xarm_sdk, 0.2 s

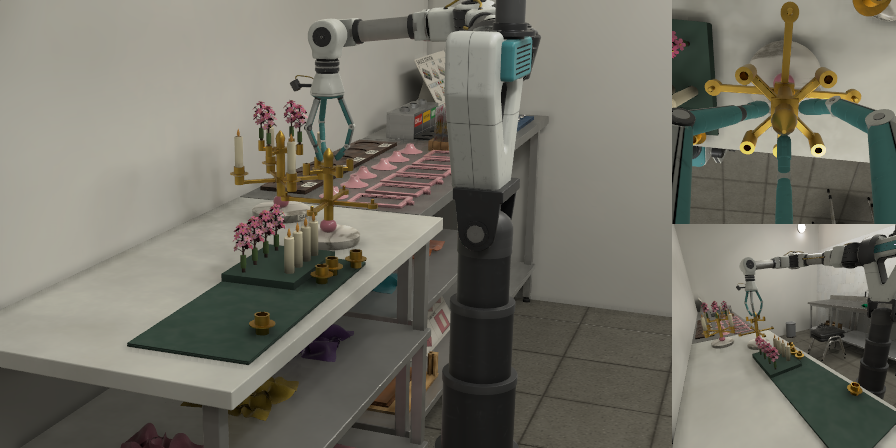R 537 -508 222, -1 0 -100, -38 -92 0, 35, tips 0 -24 199, 21 12 200, -21 12 200. Base. Camera -466 1800 728, 38 -89 -26, -92 -39 0
arm.set_servo_cartesian([536.8, -507.6, 221.8, 179.9, 0.4, -22.6])
arm.set_gripper_position(172)
arm.move_thumb(0.0, -24.0, 199.2)
arm.move_index(21.5, 11.7, 200.1)
arm.move_middle(-20.6, 12.1, 199.5)
base.move(0.0, 0.0, 0.0)

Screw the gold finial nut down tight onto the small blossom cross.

arm.set_servo_cartesian([535.7, -507.8, 222.2, 180.2, 0.0, 13.4])
arm.set_gripper_position(173)
arm.move_thumb(0.0, -24.1, 199.2)
arm.move_index(21.6, 11.6, 200.0)
arm.move_middle(-20.7, 12.0, 199.5)
base.move(0.0, 0.2, 0.0)
